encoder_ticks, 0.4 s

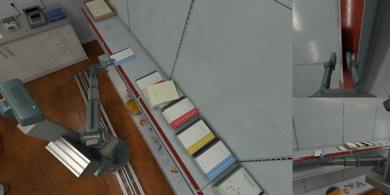R joints -44 89 123 123 -89 -70 1, 760 397 2, 90 -43 -2, -2 1 -100, 29. Torso joints 679. Base. Camera 93 -460 1115, 39 25 -89, 55 -83 1
1543,3061,123,123,1035,1257,2056,29,679,0,0,2048

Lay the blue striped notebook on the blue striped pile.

1538,3061,131,131,1035,1253,2055,29,679,0,0,2048
